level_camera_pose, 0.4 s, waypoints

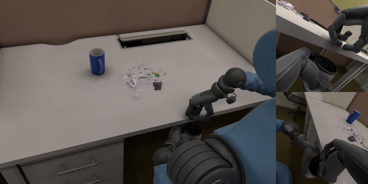R 270 691 612, 5 97 -23, -93 13 34, 0, tips 17 35 108, 25 55 107, 6 44 72, -13 41 65. L 271 782 615, 88 38 29, 32 0 -95, 69, tips 17 -1 124, 27 -89 126, 6 -84 125, -16 -84 121. Camera 1449, 3 67 74, 100 -5 0
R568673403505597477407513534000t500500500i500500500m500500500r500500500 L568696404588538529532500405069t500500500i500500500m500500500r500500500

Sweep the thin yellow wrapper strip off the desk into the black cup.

R567673403506597477407514534005t500498500i500511503m500500503r500500501 L568696404588538529532500405054t500489501i501501500m500510499r500501500
